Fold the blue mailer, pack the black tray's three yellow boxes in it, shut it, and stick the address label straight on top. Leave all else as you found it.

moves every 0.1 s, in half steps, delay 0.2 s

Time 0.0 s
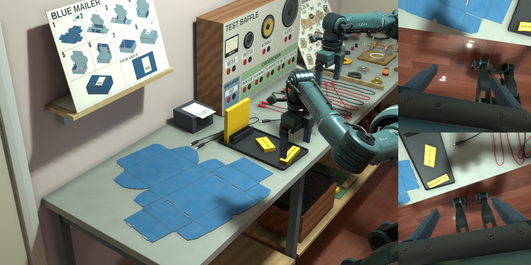C530 R612697681499600500568500573110e677656715 L572709592499600500568501573110e593667521

hold
R500496500 L500496500
R500482500e500482500 L500482500e500482500
R500466500e500464500 L500466500e500466500
R500452500e500454500 L500452500e500452500
R500444500e500452498 L500444500e502448502
R500450500e500454498 L500450500e502452502
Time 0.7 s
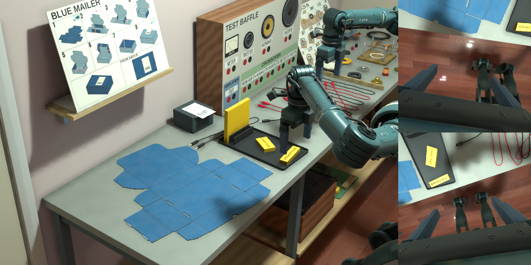C530 R612691681499600500568500573110e677650715 L572703592499600500568501573110e593661521

R500456500e500456500 L500456500e500456500
R500458500e500456500 L500458500e500456500
R500456500e500456500 L500456500e500456500
R500464500e500460502 L500464500e498462500
R500476500e500468504 L500476500e496472498
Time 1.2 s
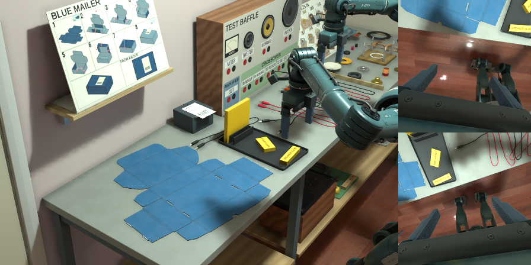C530 R612678681499600500568500573110e677638715 L572690593499600500568501573110e593649521

hold
hold
hold
hold
hold
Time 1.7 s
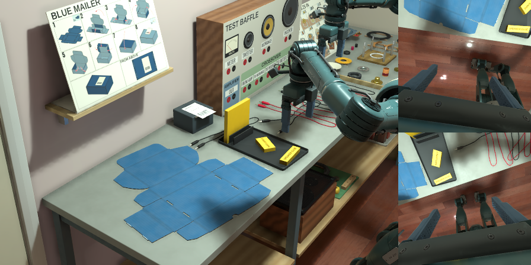C530 R612676681499600500568500573110e677634715 L572687593499600500568501574110e592646521

hold
B500502500
B501505501
B501509501
B501511501
B502514501
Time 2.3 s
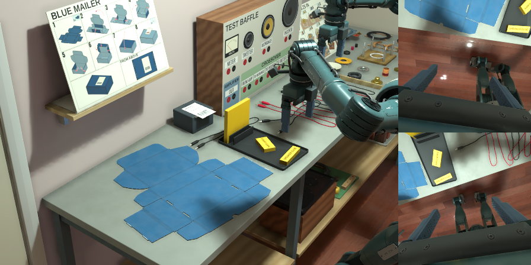C530 R610675680499600500568500573110e676634714 L570687591499600500568501574110e591645520

B502517502
B503520502
B503522502
B503524503
B503526503
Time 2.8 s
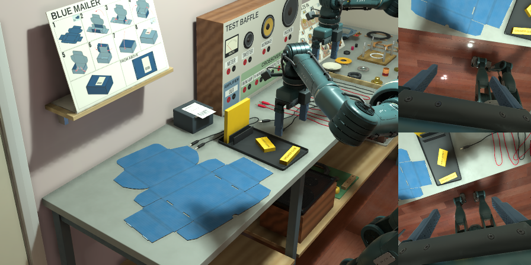C530 R604675674499600500568500574110e668634708 L564687585499600500567501574110e585645513

B503529503
B504531503
B504533504
B505535504
B505537504
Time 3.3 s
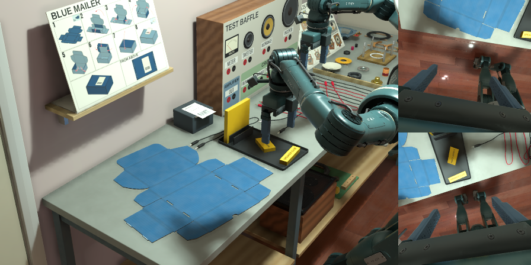C530 R592675664499600500567500574110e655634698 L554687575499600500566501575110e574645502

B505538504
B504538504
B504539504
B505540504
B506542504
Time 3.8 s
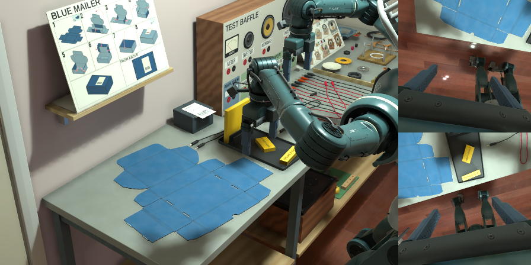C530 R575675648499600500566500575110e639634685 L538687558499600500565501576110e561645488

B505542504
B505542505
B505542505
B505541505
B505541504
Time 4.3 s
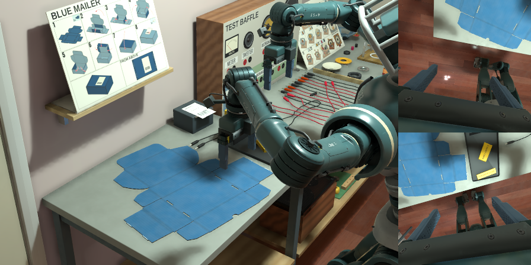C530 R559675634499600500565500576110e621634670 L523687543499600500564501577110e546645472

B505541504
B505540504
B505539504
B505537504
B505536504
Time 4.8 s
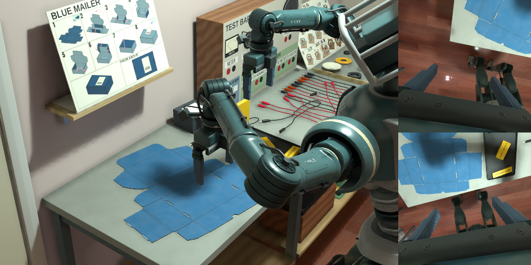C530 R541675617499600500563500577110e604634655 L507687525499600500563501578110e532645456

B504534504
B504533503
B504531503
B504529503
B503526503
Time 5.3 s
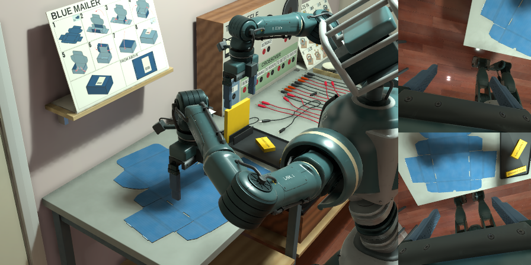C530 R527675603499600500562500578110e590634643 L494687512499600500562501579110e521645442

B503524503
B502521502
B502518502
B502516502
B502514502
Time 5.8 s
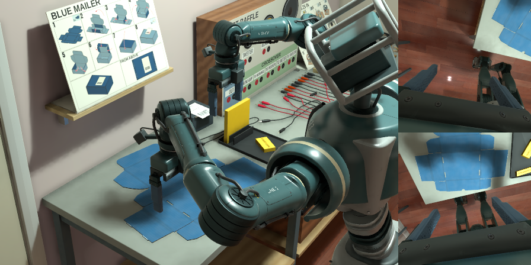C530 R519675595499600500562500579110e580634634 L486687503499600500561500579110e513645433

B501511501
B501507500
B501504500
hold
hold
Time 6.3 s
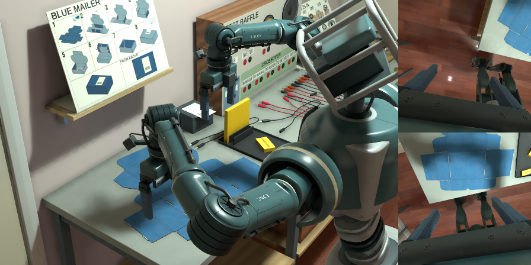C530 R514675590499600500561500579110e576634630 L483687498499600500561501579110e510645429

hold
hold
R500500498498502500500
R499502490494504500500
R499504482488508501500
R498504474482514501500e506500506
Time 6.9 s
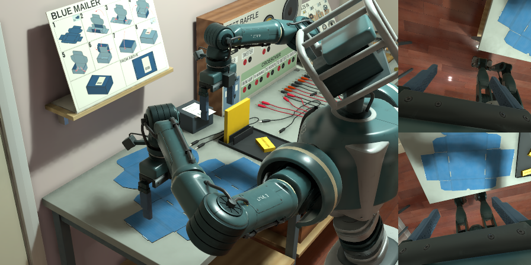C530 R514675590499600499562501578110e576634630 L482687498499600500561501579110e510645429

R497502464476520502500e509498507
R495500454470524502500e509502509
R494498446462530499500e509508511
R494492440456536495500e511508513
R493484434449542492500e511508515
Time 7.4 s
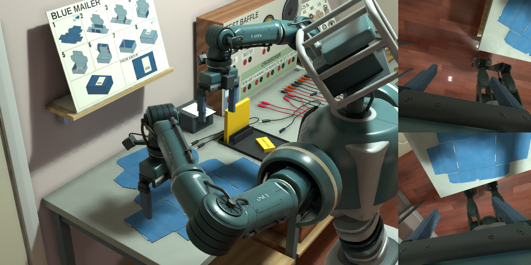C530 R513676581496598480573517566110e578635632 L482687498499600500561501579110e510646429

R491472430445548488500e513508517
R487462433439554483500e515510519
R481452437434558477500e515512519
R476440444427564467500e518514521
R469430456425566459500e518514521
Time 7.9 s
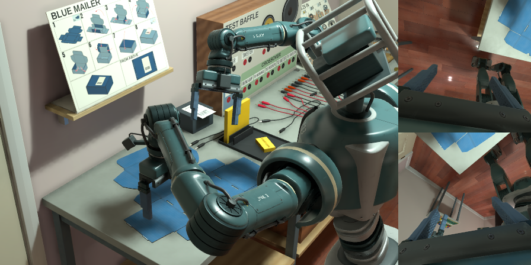C530 R510670564487578439594530517110e581637636 L482687498499600500561501579110e510646429

R458420471418568452500e520514521
R449418492414568446500e522514520
R441420516409570437500
R435428541407570431500
R429442564402570427500
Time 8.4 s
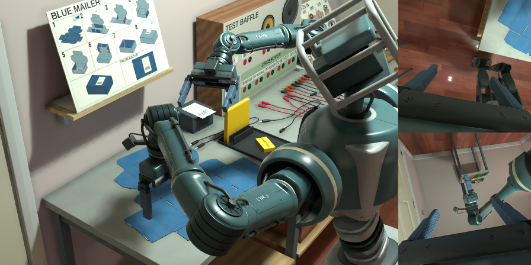C530 R500651556462532413586478454110e586640641 L482687498499600500561501579110e510646429

R428462588398570425500
R430486610394570422500
R439514623394568424500
R452542632394568424500
R468568635396568426500
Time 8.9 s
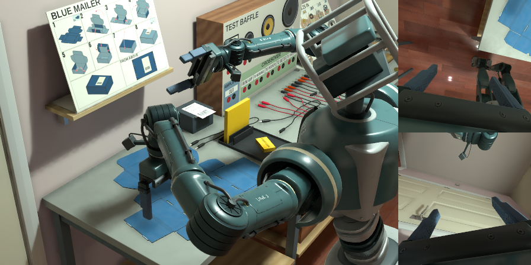C530 R483640577421499439517403480110e593645647 L482687498499600500561501579110e510646429

R488592633398570429500
R509612624403572433500e523520516
R531626614409574433500e525514514
R551630598415574436500e523510510
R572636581423574438500e523512510
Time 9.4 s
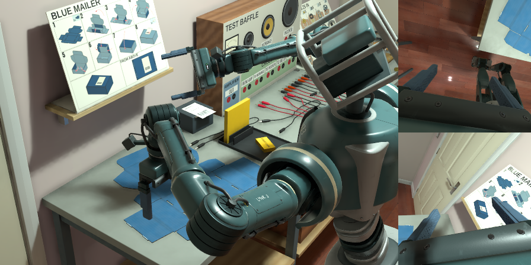C530 R481665613404527494478441577110e600649651 L482687498499600500561501579110e510645429

R587628566431574441500e523512510
R600616549442570444500e521510508
R607604534450566448500e521508506
R608590522458562451500
R605576514466558452500
